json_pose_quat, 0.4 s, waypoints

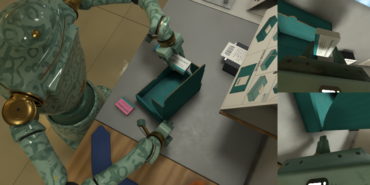R 580 -107 59, 25 71 -66, 39 55 74, 0. L 563 149 114, 36 -16 -92, 42 91 0, 57. Base. Camera 636 -414 1161, -18 35 -92, 97 23 -10
{"right": {"position": [0.580, -0.107, 0.059], "rotation": [0.032, 0.235, 0.880, 0.411], "gripper": 0.000}, "left": {"position": [0.563, 0.149, 0.114], "rotation": [0.199, 0.212, 0.956, -0.041], "gripper": 0.057}, "base": [0.000, 0.000, 0.000]}

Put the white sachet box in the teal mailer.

{"right": {"position": [0.580, -0.107, 0.058]}, "left": {"position": [0.568, 0.071, 0.092], "rotation": [0.194, 0.284, 0.937, -0.055], "gripper": 0.052}}
